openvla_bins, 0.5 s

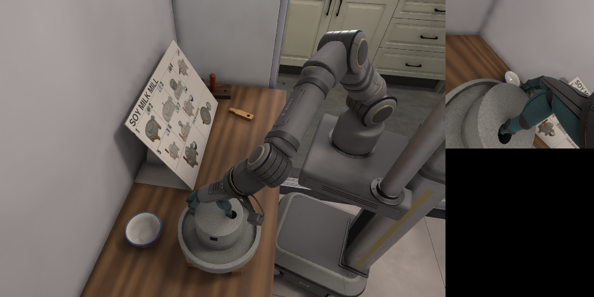R -26 146 662, -1 65 76, -98 -14 10, 69, tips 13 -1 105, 21 81 105, 5 81 105. Base. Camera 761, -1 -66 -75

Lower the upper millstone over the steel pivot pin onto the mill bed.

128 131 131 128 127 129 198 126 93 133 130 147 128 128 147 131 128 128 128
